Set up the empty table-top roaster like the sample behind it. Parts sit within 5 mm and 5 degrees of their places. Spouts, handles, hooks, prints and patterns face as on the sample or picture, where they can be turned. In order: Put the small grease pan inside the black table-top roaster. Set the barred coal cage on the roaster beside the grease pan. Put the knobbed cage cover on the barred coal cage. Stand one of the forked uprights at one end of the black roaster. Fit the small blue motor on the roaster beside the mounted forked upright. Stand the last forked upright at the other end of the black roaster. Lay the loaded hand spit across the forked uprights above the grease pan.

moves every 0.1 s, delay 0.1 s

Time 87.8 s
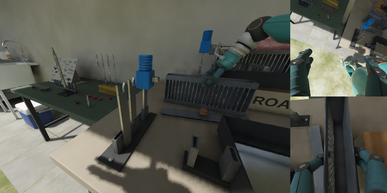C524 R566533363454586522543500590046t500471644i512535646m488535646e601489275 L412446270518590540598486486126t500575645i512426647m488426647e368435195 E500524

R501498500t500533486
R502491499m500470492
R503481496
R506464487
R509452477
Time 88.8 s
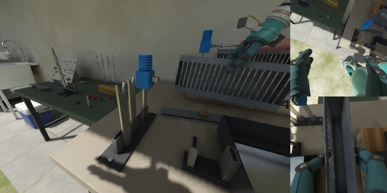C524 R575511343454586522543499590045t500473644i512535646m488535647e620482260 L412446270518590540598486486126t500575645i512426647m488426647e367435194 E500524

R509485478e514492482
R504492490e507495491
Re502497497
hold
hold
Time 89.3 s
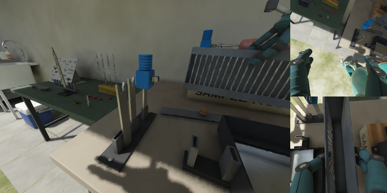C524 R579505333454586522543500590045t500473644i512535646m488535647e627478252 L412446270518590540598486486126t500575645i512426647m488426647e367435195 E500524

R501497499
hold
hold
R501496499
hold
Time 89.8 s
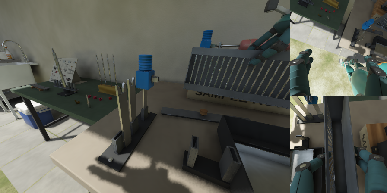C524 R580505333454586522543500590045t500473644i512535646m488535647e627478252 L412446270518590540598486486126t500575645i512426647m488426647e367435195 E500524

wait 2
B496499500
B485495500
B471490501
Rt500531487i500470491m500469490 B458485501
B451482502
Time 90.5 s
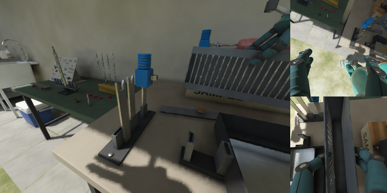C524 R580506333454586521543500590045t500473644i512535646m488535647e627478251 L411447271518590539598486486126t500575645i512426647m488426647e368434194 E500524

B450482502
B455484502
B465488501
B481493500
hold
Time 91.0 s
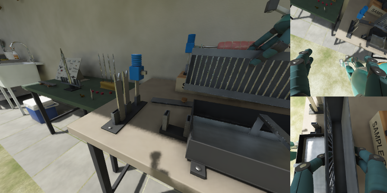C524 R580505333454586522543500590045t500473644i512535646m488535647e627479252 L412446270518590540598487486126t500575645i512426647m488426647e367435195 E500524

hold
hold
R500496498501500500500
hold
hold
